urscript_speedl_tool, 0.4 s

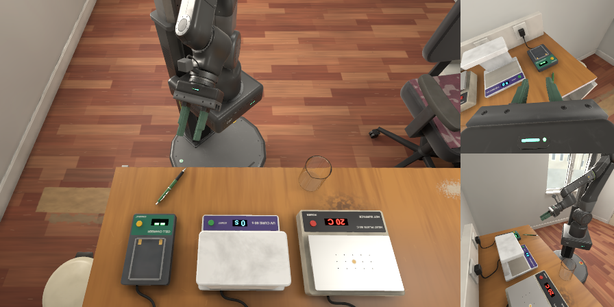R -106 548 367, -27 54 -80, -92 11 38, 36. Camera 733, 0 87 49, 100 1 0

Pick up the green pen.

speedl(in_tool([-0.123, 0.079, 0.149, -0.48, -0.33, 0.05]), a=5)
rq_move(172)
